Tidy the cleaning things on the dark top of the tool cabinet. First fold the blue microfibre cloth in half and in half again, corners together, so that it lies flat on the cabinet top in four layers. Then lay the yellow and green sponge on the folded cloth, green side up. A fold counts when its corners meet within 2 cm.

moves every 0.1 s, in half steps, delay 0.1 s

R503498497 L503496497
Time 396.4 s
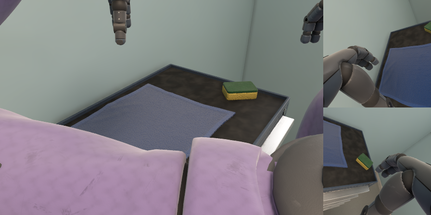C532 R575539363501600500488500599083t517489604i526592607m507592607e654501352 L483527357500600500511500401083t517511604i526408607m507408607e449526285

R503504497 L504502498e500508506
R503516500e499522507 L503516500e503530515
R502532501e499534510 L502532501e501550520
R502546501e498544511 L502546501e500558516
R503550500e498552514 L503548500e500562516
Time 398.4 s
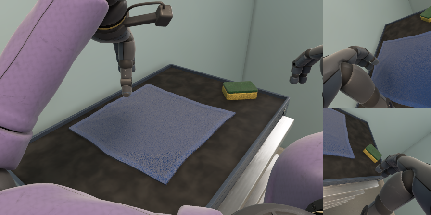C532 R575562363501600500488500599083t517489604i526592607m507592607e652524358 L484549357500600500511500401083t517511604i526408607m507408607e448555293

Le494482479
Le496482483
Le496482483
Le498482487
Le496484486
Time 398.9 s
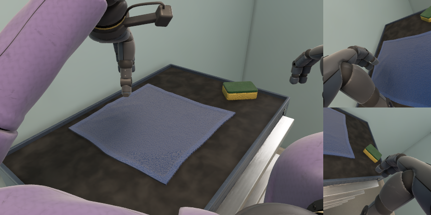C532 R575562363501600500488500599083t517489604i526592607m507592607e652524358 L484549357500600500511500401083t517511604i526408607m507408607e447551289

Re500500500 Le499484486
hold
hold
hold
R508498497 L508512491502510501500t500490501i500511500m500511500
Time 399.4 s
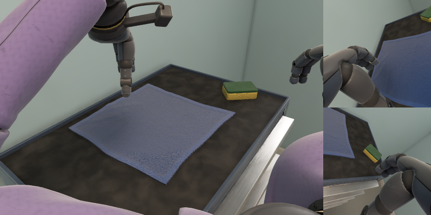C532 R575562363501600500488500599083t517489604i526592607m507592607e652524358 L484549357500600500511500401083t517511604i526408607m507408607e447548286

R518498494e521488494 L512528484503520500500t500489501i500512500m500512500
R531496492e533480489 L514538478504526498500t500487501i500512500m500512500
R545496491e545488491 L518542476504530498500t500488500i500511500m500511500
R557498489e553500493 L519546474503532500500t500488500i500512500m500512500
R566498488 L518548476503534500500t500488500i500512500m500512500
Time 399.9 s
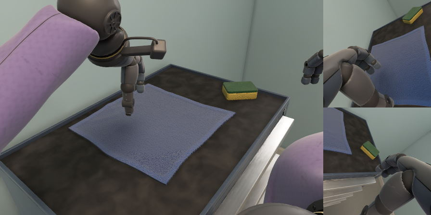C532 R584562361501600500488500599083t517489604i526592607m507592607e661521356 L487560352501600503487503401051t517493606i526426607m507426607e445551273

R571498488 L518546476504534498500t500497500i500501500m500501500
R573498486 L518546476504532498500t500493499i500503499m500501499
R571498485 L518546476503532500500t500497500i500503500m500503500
R567498486 L518546476503532500500t500498500i500505500m500504500
R559498490 L517546475504532498500m500503500e502508473
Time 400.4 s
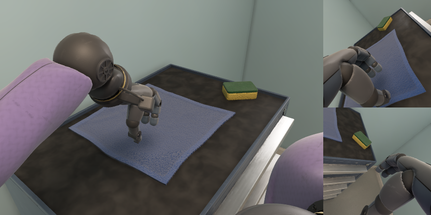C532 R603562358500600500488500599083t517489604i526592607m507592607e680524352 L492574347503600506457506410036t517485605i526433607m507433607e446552261

R550498491 L515546476504530498500t500496500i500502500e504510477
R535498493 L514538481503526500500t499500500i500501500e503502484
R522500495 L512530484500522500500t500501500e501498493
R511498496 L508516491501512498500t500502500e500504497
L503502497501504498500t500501500e500502500
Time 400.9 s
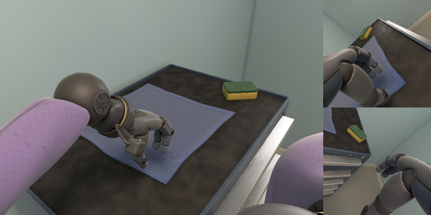C532 R611562357501600500488500599083t517489604i526592607m507592607e688526348 L495583342505600507439508421035t517485606i526434607m507434607e447553257

L501498496
R501498498
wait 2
R503498497 L501496498
L503494497
R503496497
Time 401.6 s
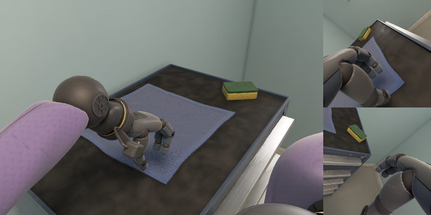C532 R611562357501600500488500599083t517489604i526592607m507592607e688526348 L495583342506600507438509422035t517485606i526434607m507434607e447553256

R503496497
hold
hold
L506506500
L512520505
L516530506
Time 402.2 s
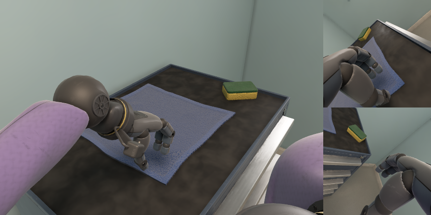C532 R611561356501600500488500599083t517489604i526592607m507592607e688526348 L495585342506600507438509422035t517485606i526434607m507434607e447553257

L516532506
L515526505502500501500
L511522502
L507518501
L503514500
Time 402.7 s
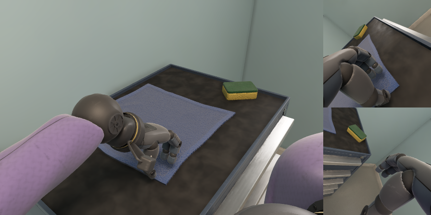C532 R611561357501600500488500599083t517489604i526592607m507592607e688526348 L499592344505600507438509422035t517485606i526434607m507434607e446553259

L501508498
L501504498
L503502497
L503502497
L501502498
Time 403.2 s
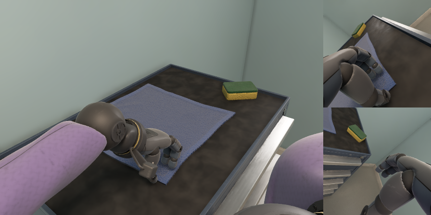C532 R611561356501600500488500599083t517489604i526592607m507592607e688526348 L499595344505600507438509422035t517485606i526434607m507434607e446553259

L501502498
L501502498
hold
hold
hold
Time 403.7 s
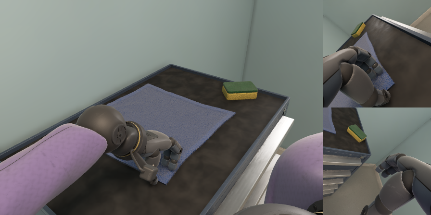C532 R611561356501600500488500599083t517489604i526592607m507592607e688526348 L499596344505600507438509422035t517485606i526434607m507434607e446553259

hold
L501500498
L501502498
L501502498
L501502498
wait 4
L503502497500500500500t500499500
hold
hold
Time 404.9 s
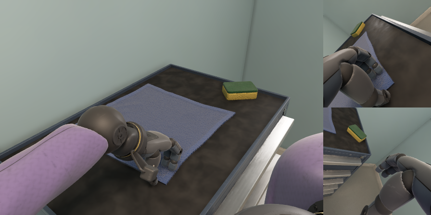C532 R611561356501600500488500599083t517489604i526592607m507592607e688526348 L499597344505600507438508422035t517485605i526434607m507434607e446554260

L501502498t500495500i500505500m500505500
L503502500
L506502502i500505500m500505500
L507502504t500495500i500505500m500505500
L507500504t500495500i500505500m500505500
L506500505i500505500m500505500
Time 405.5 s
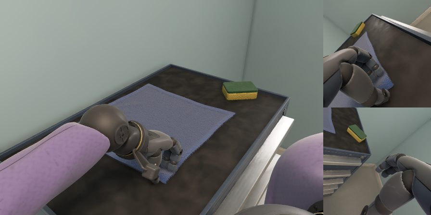C532 R611561356501600500488500599083t517489604i526592607m507592607e688526348 L499596345505600507438508422026t516483606i526441607m507441607e446554261

L505500504t500495500i500505500m500505500
L506500502t500495500i500505500m500505500
L506502502t500494500i500505500m500505500
L507502504t500494500i500505500m500505500
L507500504t500493500i500505500m500505500
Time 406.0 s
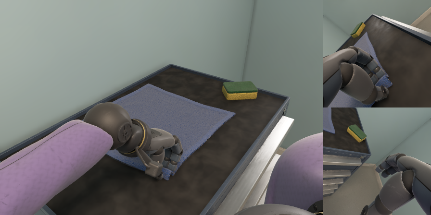C532 R611561356501600500488500599083t517489604i526592607m507592607e688526348 L501596347505600507438509422012t516477606i526449607m507449607e446554263

L506500505t500493500i500505500m500505500
L505500504t500493499i500505500m500505500
L506502502t500492499i500505500m500505500
L506502502t501492499i500505500m500505500
L504500501t501496499i500502500m500502500
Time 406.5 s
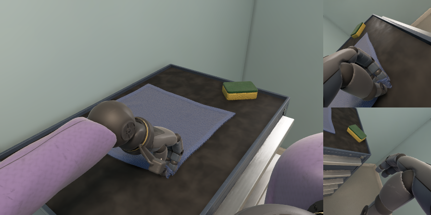C532 R611561356501600500488500599083t517489604i526592607m507592607e688526348 L502596348505600507438509422002t516473607i526456607m507456607e446554265

Lt501489497i500505498m500503499
Lt502484495i500508496m500505497
Lt502481494i500510495m500506497
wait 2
L511476509499500502500
L520454520
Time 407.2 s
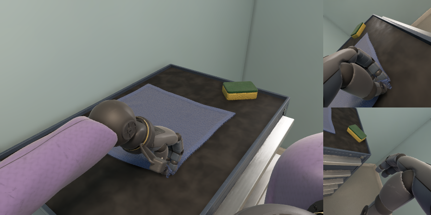C532 R611561356501600500488500599083t517489604i526592607m507592607e688526348 L502596348505600507438509422000t516472606i526456607m507456607e446554266

L529436530499500502500
L532424536497500503500
L539422544
L545432552497500500500
L554448560496500502500
